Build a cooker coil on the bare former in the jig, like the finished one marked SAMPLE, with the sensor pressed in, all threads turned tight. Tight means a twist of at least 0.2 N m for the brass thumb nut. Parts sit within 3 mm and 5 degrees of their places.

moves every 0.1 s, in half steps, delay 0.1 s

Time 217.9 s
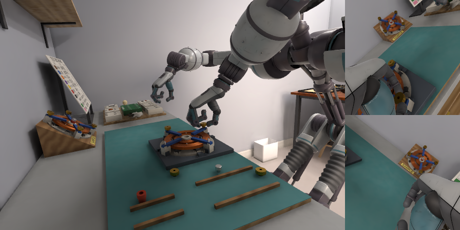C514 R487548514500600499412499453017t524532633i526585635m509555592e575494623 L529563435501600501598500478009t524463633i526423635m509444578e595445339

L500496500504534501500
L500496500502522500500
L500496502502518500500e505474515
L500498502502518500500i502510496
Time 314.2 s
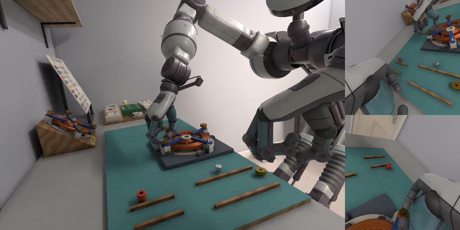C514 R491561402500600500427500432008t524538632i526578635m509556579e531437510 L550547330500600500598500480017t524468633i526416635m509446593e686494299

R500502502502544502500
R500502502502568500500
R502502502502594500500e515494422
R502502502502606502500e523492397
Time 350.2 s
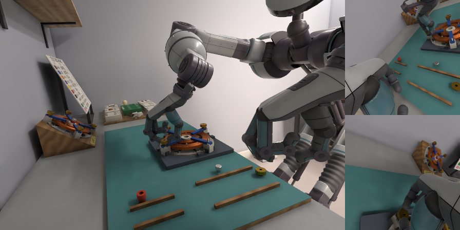C514 R491561402500600499408501539007t521538633i527577635m509554585e519466499 L550547330500600500598500480017t524468633i526416635m509446593e686493299

R502502500502554500500
R502502498502552500500m500500496e507516454
R502502498502544500500
R499502496502532500500
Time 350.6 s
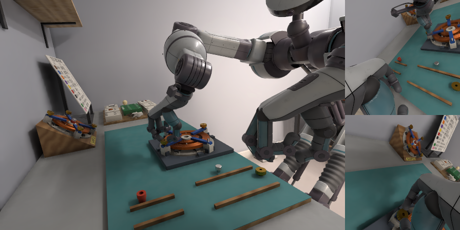C514 R492561403500600499428500569007t519538633i527576634m509554580e520470491 L550547330500600500598500480017t524468633i526416635m509446593e686494299

R497502496502518500500t508515493i502487494m500502499
hold
hold
R500500500500500500500
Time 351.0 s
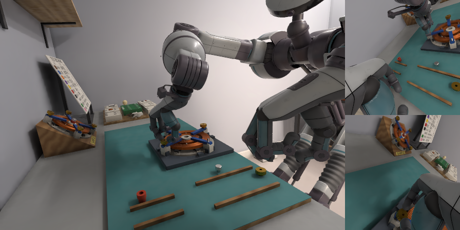C514 R492561403500600500436500577008t519538633i527576634m509556579e520471489 L550547330500600500598500480017t524468633i526416635m509446593e686494299

hold
hold
hold
R500500500500500500500t508516493i502488495
hold
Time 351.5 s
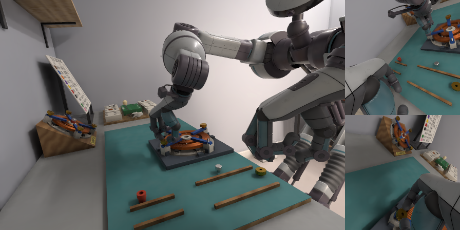C514 R492561403500600500435500576008t520538633i527576634m509556579e520471489 L550547330500600500598500480017t524468633i526416635m509446593e686494299

hold
hold
R500500500500500500500
hold
Rt508516492
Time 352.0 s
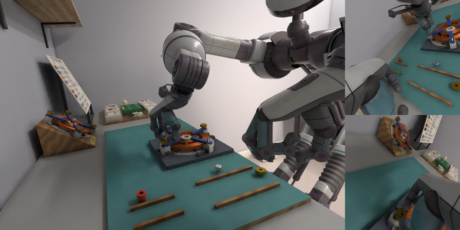C514 R492561403500600500435500576007t522538634i527576634m509556579e520470490 L550547330500600500598500480017t524468633i526416635m509446593e686494299

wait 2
R497502494500504500500t504509496i501493498 L482500503500504500500
R495504493t500501500i500499500 L461500509500508500500
R493504493500504500500t500499500i500501500 L428502516500518500500
R495502495 L404502518500528500500
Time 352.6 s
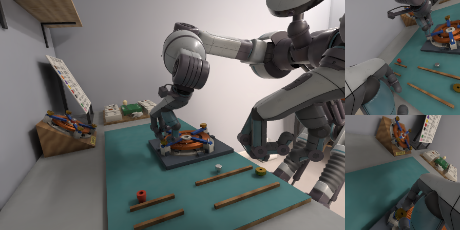C514 R492561403500600500436500577008t521538634i526576635m509556579e520471489 L545547331500600500597500476017t524468633i526416635m509446593e677490299

R495488497t500498500i500501500 L386502523500538500500e370456501
R499468496500496500500t500498500i500501500 L382502524500544500500
R520444488500478500500t500495500i499504500m500500501 L382498524500548500500
R543434477500458500500t501493501i499507500m500499506e512446514 L387498525500550500500
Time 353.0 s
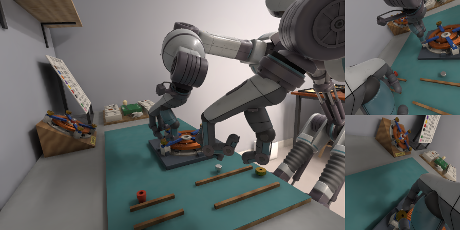C514 R492556402500600500434500575011t521536634i526578635m509556579e521467490 L521548336501600500586499450017t524468633i526416635m509446593e649483300

R563450465500442500500t502495500i499507500m500500507e512450512 L387498525500552502500
R574474457500434500500m500500507e508466513 L387500525500552502500
R574494455500430498500t502500499m500500507e503482516 L383508526500550502500
R570500458500428498500m500499506e501486518 L381514526500548502500
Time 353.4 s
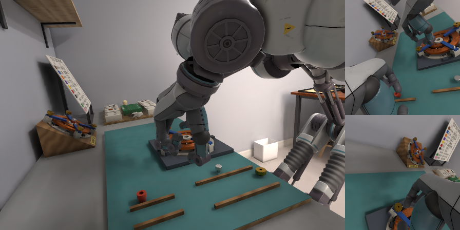C514 R505547394499600501409499542020t523530634i525585635m509556587e523459492 L498547341501600500562500421017t524468633i526416635m509446593e617485310

R566500461498426498500m500499505e499490520 L387522525498542502500
R567500463498426498500e496496525 L402530520498534500500
R567500463497426496500e493502530 L433536513498522500500
R566500461497426496500e492504528 L464534506496512501500
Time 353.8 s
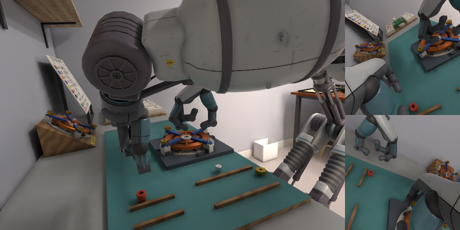C514 R519547386499600501401499490019t524531633i525586635m509554592e523457496 L476553347501600501537501407017t524468633i526415635m509446593e590492326

R568500458498426498500e490512526 L489522498
R570502458498426498500e489516522 L500506498
R572508460497428496500e488522516
R572510458497428496500e490524504
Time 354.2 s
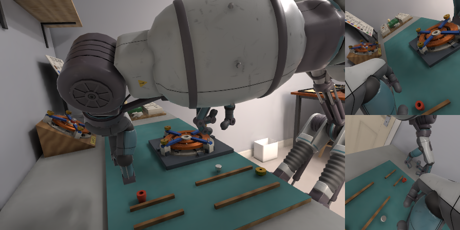C514 R533548377499600502420500441019t524531633i525586635m509554593e522459498 L473557347500600500534500406017t524468633i526415635m509446593e588493328

R574522455497432496500e490532491 L500502500500500500500
R570530456497440496500e491532485 L500502498
R550538469497458496500e493534483
R528534483497474496500
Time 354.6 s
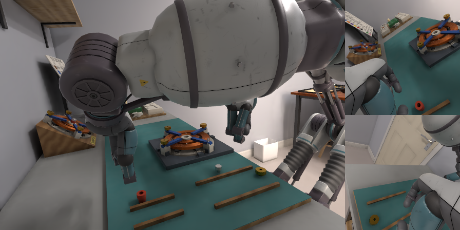C514 R548552368499600501454501411019t524531633i525586635m509554593e521465495 L473557347500600500534500406017t524468633i526415635m509446593e588493328

R511524494497486496500
R502510500
hold
hold
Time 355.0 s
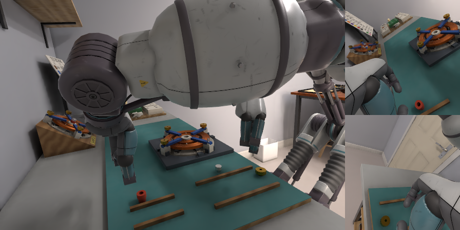C514 R550556367500600500462500407019t524531633i525586635m509554593e520468495 L473557347500600500534500406017t524468633i526415635m509446593e588493328

hold
L500500500
hold
R500502498
hold
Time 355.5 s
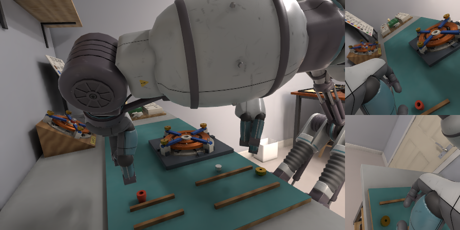C514 R550556367500600500462500407019t524531633i525586635m509554593e520468495 L473557347500600500534500406017t524468633i526415635m509446593e588493328

hold
hold
R508516499
R513534496
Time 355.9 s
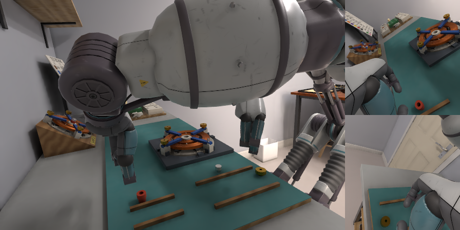C514 R550557366501600500462500408019t524531633i525586635m509554593e520469494 L473556347500600500534500406017t524468633i526415635m509446593e588493328

R521558492e498532474
R523570492e499542468
R517570495e498542474
R506556499
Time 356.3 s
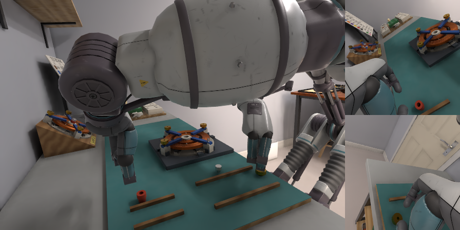C514 R554570365501600500462500407019t524531633i525586635m509554593e519477489 L473557347500600500534500406017t524468633i526415635m509446593e588493328

R502538500
R500524502
R500512500
hold
